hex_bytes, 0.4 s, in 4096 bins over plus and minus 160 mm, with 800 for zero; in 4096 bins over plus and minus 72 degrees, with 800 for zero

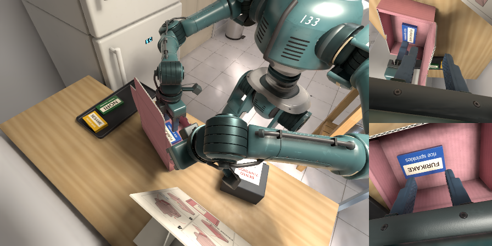R -17 552 445, 1 100 -1, 53 -1 -85, 46. L 19 432 261, -27 87 41, -84 -1 -54, 40. Base. Camera 647, 4 78 63, 100 -6 0

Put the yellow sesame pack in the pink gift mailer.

85E2F36E57ED79A7C6192800800800800800800A2E800800800
